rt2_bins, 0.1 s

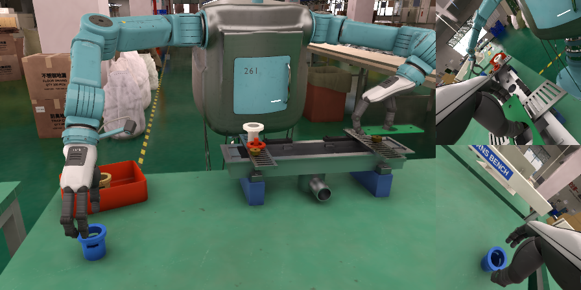R 598 -540 82, 0 0 -100, 96 -26 1, 65, tips 15 6 124, 21 87 125, 4 86 125. L 508 146 160, 0 -2 -100, 18 98 -2, 52, tips 15 -13 124, 21 -79 125, 5 -80 125. Base. Camera 1185 -457 438, -90 26 -36, 28 96 -1

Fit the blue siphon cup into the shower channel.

0 128 128 125 128 128 128 83 128 128 128 128 128 128 128 128 128 128 128 128 128 128 128 157 128 128 128 128 128 128 128 128 128 128 128 128
